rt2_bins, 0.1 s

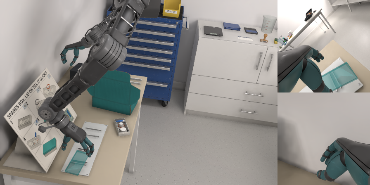R 315 -143 189, 30 23 -93, 91 -37 21, 26, tips 15 27 125, 21 67 125, 4 67 125, -13 68 121. L 296 468 78, -7 -8 -99, 91 -42 -3, 96, tips 15 12 123, 23 -105 124, 6 -106 125, -10 -40 66. Base. Camera 333 1516 1017, -22 -83 -52, -97 21 9

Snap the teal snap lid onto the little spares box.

0 128 128 128 128 128 128 186 128 128 128 128 128 128 128 128 128 128 128 128 127 128 125 128 128 126 34 128 118 128 128 139 128 128 137 128 128 128 128 128 128 128
